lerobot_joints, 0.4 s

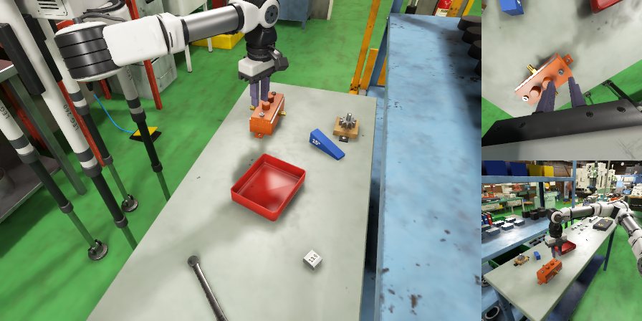R joints 63 108 -84 115 -71 88 83, 672 -23 104, -1 -1 -100, -50 -86 1, 26. Torso joints 583. Base. Camera 820 -701 536, -21 69 -69, 96 26 -4
{"j1.pos": 62.7, "j2.pos": 108.1, "j3.pos": -83.8, "j4.pos": 114.5, "j5.pos": -71.0, "j6.pos": 88.5, "j7.pos": 82.7, "grip.pos": 24, "t1.pos": 582.9, "forward.pos": 0.0, "left.pos": 0.0, "turn_left.pos": 0.0}

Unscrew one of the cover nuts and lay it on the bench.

{"j1.pos": 62.4, "j2.pos": 109.0, "j3.pos": -87.4, "j4.pos": 113.7, "j5.pos": -71.3, "j6.pos": 85.2, "j7.pos": 114.1, "grip.pos": 24, "t1.pos": 582.2, "forward.pos": -0.2, "left.pos": 0.0, "turn_left.pos": 0.0}
